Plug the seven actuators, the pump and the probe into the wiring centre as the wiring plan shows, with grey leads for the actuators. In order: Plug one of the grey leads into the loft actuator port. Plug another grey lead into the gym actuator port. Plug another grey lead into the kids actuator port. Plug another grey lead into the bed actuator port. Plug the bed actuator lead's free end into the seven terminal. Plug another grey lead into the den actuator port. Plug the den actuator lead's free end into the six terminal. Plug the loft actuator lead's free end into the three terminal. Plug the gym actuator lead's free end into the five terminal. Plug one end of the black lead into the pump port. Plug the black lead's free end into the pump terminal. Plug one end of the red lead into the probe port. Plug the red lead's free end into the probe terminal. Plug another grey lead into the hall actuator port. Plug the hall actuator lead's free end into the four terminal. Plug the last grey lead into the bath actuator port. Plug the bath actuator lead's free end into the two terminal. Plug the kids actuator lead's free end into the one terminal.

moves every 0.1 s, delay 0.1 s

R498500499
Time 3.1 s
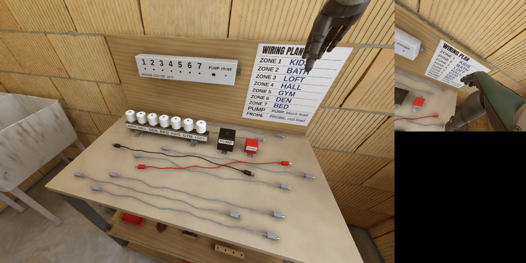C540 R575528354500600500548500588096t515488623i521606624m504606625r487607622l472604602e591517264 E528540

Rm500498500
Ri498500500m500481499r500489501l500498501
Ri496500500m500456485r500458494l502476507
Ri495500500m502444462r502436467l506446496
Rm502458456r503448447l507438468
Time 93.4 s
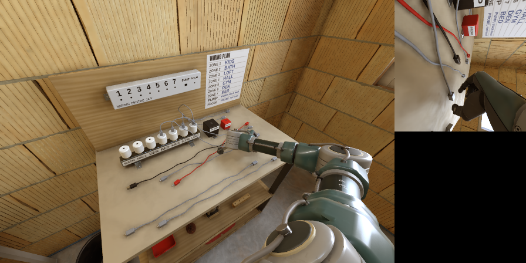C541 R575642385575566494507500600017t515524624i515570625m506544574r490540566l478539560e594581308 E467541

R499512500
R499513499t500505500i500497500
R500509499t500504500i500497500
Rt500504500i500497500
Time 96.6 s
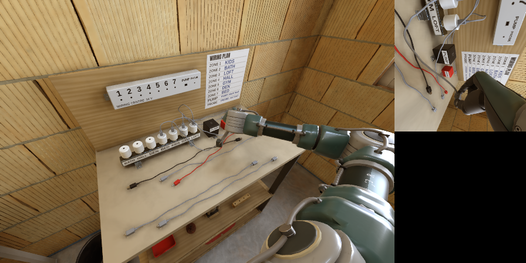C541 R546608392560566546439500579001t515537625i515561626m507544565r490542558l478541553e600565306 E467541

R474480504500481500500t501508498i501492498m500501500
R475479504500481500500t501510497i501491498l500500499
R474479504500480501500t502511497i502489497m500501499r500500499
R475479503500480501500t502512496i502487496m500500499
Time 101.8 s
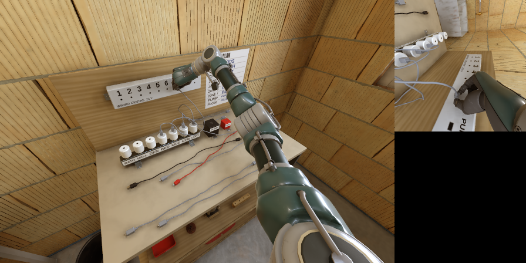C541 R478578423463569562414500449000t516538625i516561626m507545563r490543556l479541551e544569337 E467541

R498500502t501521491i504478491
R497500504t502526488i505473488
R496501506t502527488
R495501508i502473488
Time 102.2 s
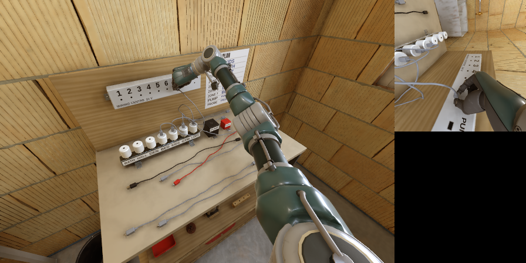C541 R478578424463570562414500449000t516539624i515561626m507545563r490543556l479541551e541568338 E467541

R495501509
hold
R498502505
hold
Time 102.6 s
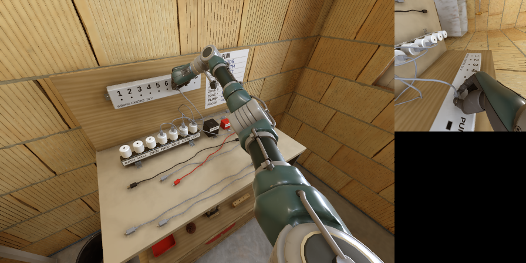C541 R477578426463569562414499449000t518539624i518562626m507545563r490543556l479541551e539566338 E467541

hold
R499501502t500519492i501478491
R500499499t500507498i500492498
R500499499t500499500i501500500
Rt500499500i501501500
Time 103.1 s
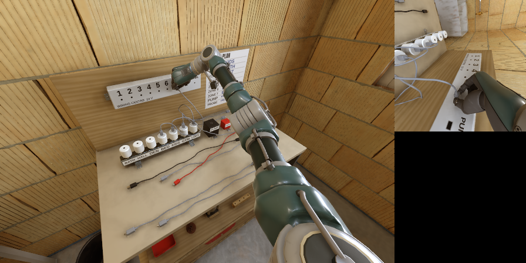C541 R478578425463569562414500449000t518539624i517563626m507545563r490543556l479541551e541567337 E467541

Rt500498500i501501500
R500499498t500498500i500501500
Rt499493500i500504500m500500502r500499501l500499501
Rt498491500i499504499m500499506r500498504l500499504
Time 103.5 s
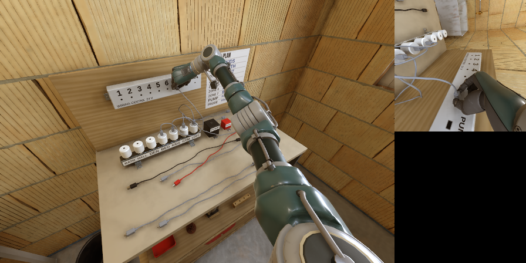C541 R478578425464569562414500450005t518536624i518566626m507545563r490543556l478541552e541567337 E467541

Rt498493500i498502499l500499503
Rt497495500i497499499m499500506r500497504l501499506
R500498497t497497500i498497500m499500506r500499505
Rm500500502
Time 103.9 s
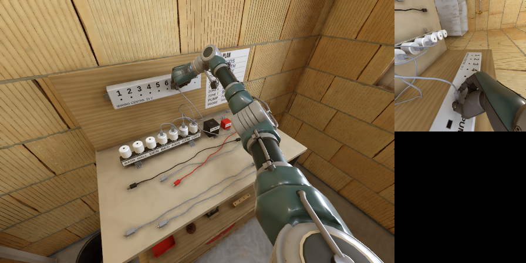C541 R478578425464569562413500450012t516529624i515567625m506544571r490540562l479539557e542567337 E467541

R500499497t497498500m500500502r500501503l500500502
Rm500500502r500500502
Ri500498499
Rt498500500
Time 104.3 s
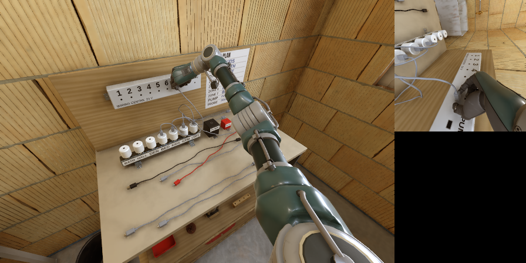C541 R478578424464569562414500450012t515527624i515566625m506544574r490540565l479539559e542567337 E467541

R503494492t499495500i500503499
R509487482t499494500i500504500
R512483469498502500500t501496500
R508484458494505501500t501500500
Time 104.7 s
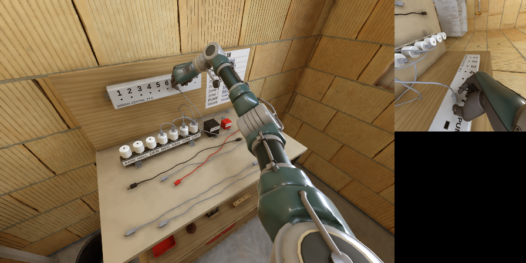C541 R481574418464570562413499451019t514522624i515569625m506544574r490540566l479539559e550570335 E467541

R499489452491508503500
R490496451488511503500
R485503453486512503500e523507491
R485506454485512504500
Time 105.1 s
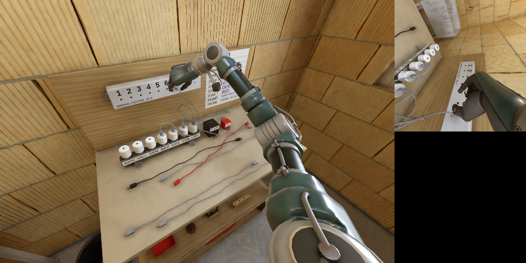C541 R478572399470578556407489465018t514524624i515569625m506544574r490540566l479539559e562575331 E467541

R486509455485512504500
R487512456485513504500
R487515457485513504500
R487518457485513504500
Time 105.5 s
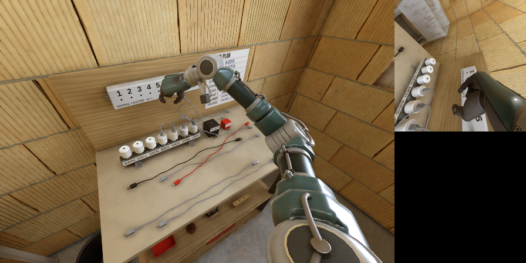C541 R473578380474586543403478486018t514524624i515569625m506544574r490540566l479539559e569578328 E467541

R487520458485513504500
R487521459485513504500
R488522459485513504500
R488523459485513504500
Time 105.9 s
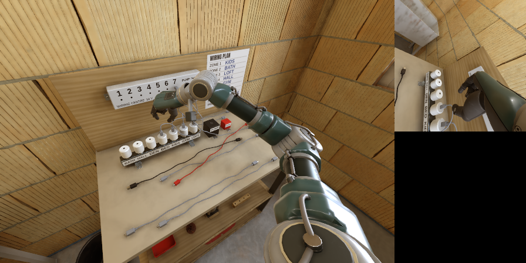C541 R467588361476593527405471512018t514524624i515569625m506544574r490540566l479539559e573581325 E467541

R488524460486513504500
R488524460486513504500
R488525460485513504500
R488525459485513504500
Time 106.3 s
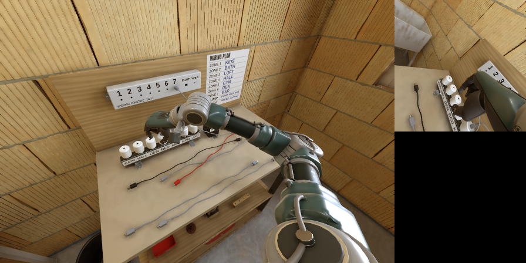C541 R463598346474596514410471533018t514524624i515569625m506544574r490540566l479539559e574587322 E467541

R488524459485513504500
R488524460486513504500
R488524460486513503500
R488525459486512503500
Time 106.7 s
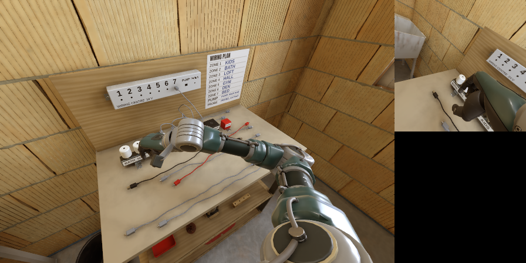C541 R457609327469595498421476557018t514524624i515569625m506544574r490540566l479539559e570596320 E467541

R488524459485512504500
R488524459485513504500
R488523458486513504500
R488522458486513503500
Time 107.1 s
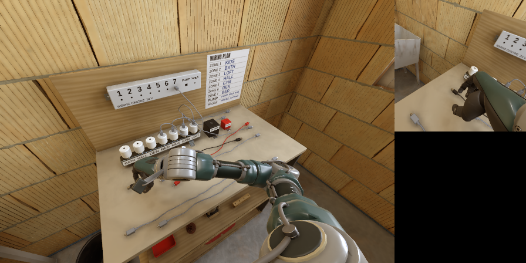C541 R453618312463592485433484572018t514524624i515569625m506544574r490540566l479539559e563610314 E467541

R488523458486513503500
R489524458486512503500
R491528464488510503500
R493534474492508502500
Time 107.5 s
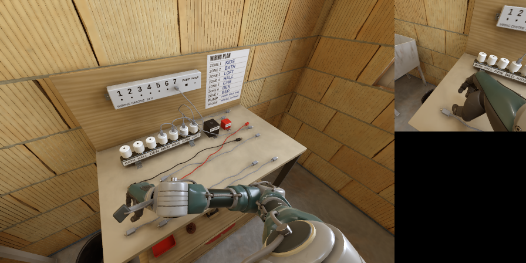C541 R448628295455586475447497584018t514524624i515569625m506544574r490540566l479539559e557624302 E467541

R496537485496505501500e510512477
R498534493e513505486
R500524498
R500511499500500500500
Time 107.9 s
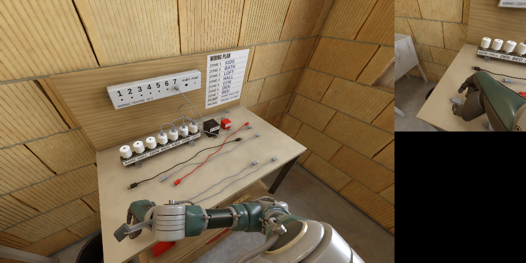C541 R447642292453584474450500587018t514524624i515569625m506544574r490540566l479539559e560628294 E467541

hold
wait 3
R499500500
R498500501
hold
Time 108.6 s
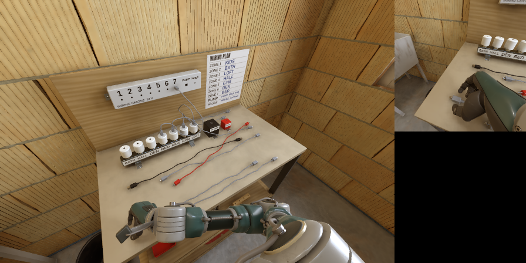C541 R447642292453584473450500587018t514524624i515569625m506544574r490540566l479539559e560628294 E467541

hold
hold
R499507498t501504500i500496500
R498513499500499500500t501505500
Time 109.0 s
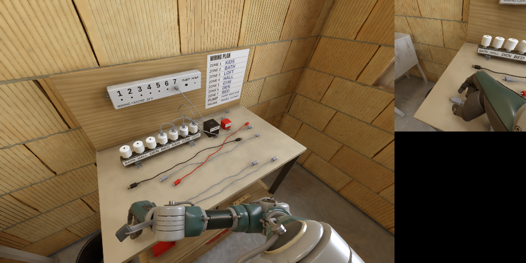C541 R447642292453584473450500587018t514524624i515569625m506544574r490540566l479539559e560628294 E467541

R499513499i500496500
R500509499t500504500i500495500
R500505498t500503500
Rt499503500i500495500
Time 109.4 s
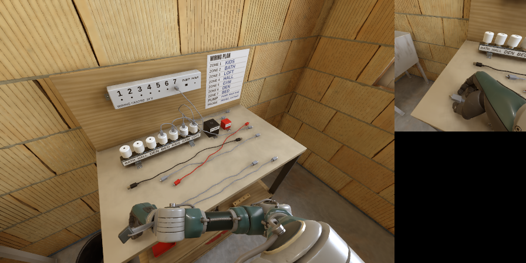C541 R446647292453584473450500586010t516529624i515565626m506544574r490540566l479539559e561628293 E467541

Rt499504500i500494500
R499503498500500499500t499504500i500494500
Rt499504500i500493499
R500504497t500504500i501492499
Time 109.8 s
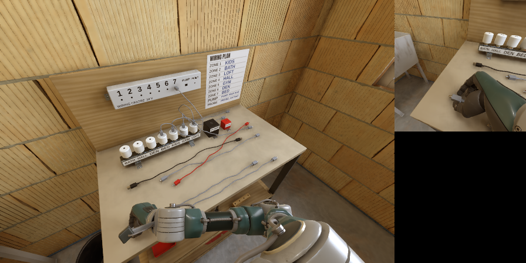C541 R446647293453584473450499586005t515533624i516561626m506544574r490540566l479539559e561628293 E467541

R500502498t500501500i501495500
R500490498t500506498i501492497m500500499
R500476498t500512496i502486495m500500497r500500497l500500497
R499460502503498499500t501515495i502487494l501500497e486493519
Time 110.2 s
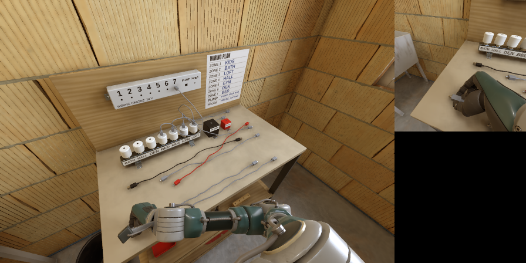C541 R446642292453584473450500586003t515533624i516557626m506544573r490540565l479539559e560628294 E467541

R500455507506496498500t500509497i501492497m500500497r500500497e484487528
R500463515510492497500t501508498i501493498m500500497r500500497l501501498e489483530
R500477520513490496500t501507498m500500497l500500498e497480527
R500485522514489496500t501506498i501493498m500500497r500500497l500500498e503479524
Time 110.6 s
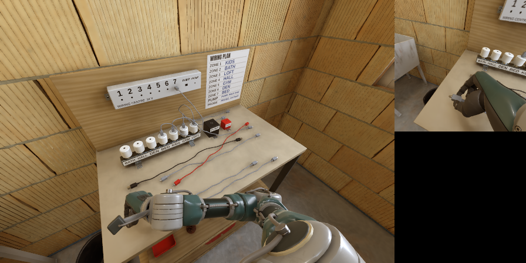C541 R447628297458588479443493582002t515534624i516558626m506544570r491540561l479540556e555622306 E467541

R500488522515489496500m500500497r500501498l500500498
R500489523515488496500m500500497
R500490523515488496500t501507498i501494498r499501499
R501490523515489497500r499501499l500501499
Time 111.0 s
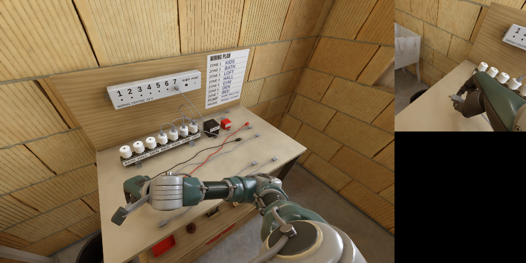C541 R447624308466594492430480568003t515533624i516558626m506544566r491541559l479540554e556613314 E467541

R501490522515489497500t501508498i501493498m500500499
R500490522515489496500t501507498i501494498r500501499
R500490522516489496500
R500490521515489496500
